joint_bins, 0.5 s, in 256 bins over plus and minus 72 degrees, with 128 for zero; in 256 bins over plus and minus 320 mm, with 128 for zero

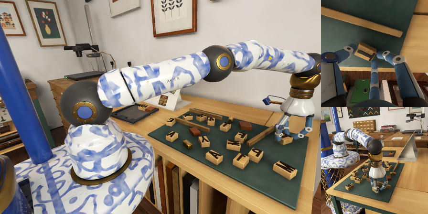R joints 26 74 -13 29 13 78 -8, 633 -322 35, 1 0 -100, 90 -43 1, 40, tips 0 -55 147, 13 7 147, -13 8 148. Torso joints 498. Base. Camera -40 -371 372, 62 70 -36, 73 -68 -7

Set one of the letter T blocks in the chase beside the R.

128 128 128 128 128 128 128 37 128 130 128 128 127 128 129 126 128 128 128 128 128
